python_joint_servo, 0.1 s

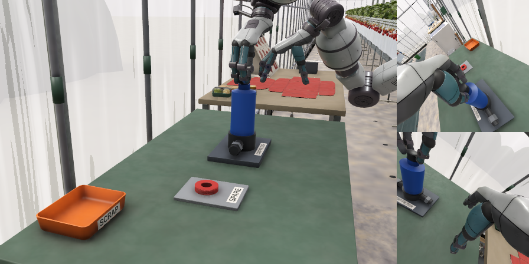R joints 76 36 -27 128 38 -111 44, 669 -182 954, 0 0 -100, 100 0 0, 119, tips 21 -14 152, 30 130 154, 6 130 155. L joints 150 16 -119 92 97 -102 146, 762 56 994, -1 1 -100, -16 -99 -1, 28, tips 21 -33 153, 34 -82 154, 8 -80 154. Torso joints 345. Base. Camera 556 1124 1171, 29 -91 -31, -95 -31 1
right.servo_j([1.323, 0.633, -0.467, 2.239, 0.658, -1.938, 0.774])
right.gripper.move(0.119)
right.move_thumb(0.021, -0.014, 0.152)
right.move_index(0.030, 0.130, 0.154)
right.move_middle(0.006, 0.130, 0.155)
left.servo_j([2.625, 0.273, -2.081, 1.600, 1.690, -1.775, 2.555])
left.gripper.move(0.028)
left.move_thumb(0.021, -0.033, 0.153)
left.move_index(0.034, -0.082, 0.154)
left.move_middle(0.008, -0.080, 0.154)
torso.move(0.345)
base.move(0.000, 0.000, 0.000)

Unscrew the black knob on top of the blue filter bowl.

left.servo_j([2.649, 0.366, -2.062, 1.767, 1.470, -1.620, 2.242])
left.gripper.move(0.041)
left.move_thumb(0.022, -0.026, 0.152)
left.move_index(0.034, -0.088, 0.154)
left.move_middle(0.009, -0.089, 0.154)
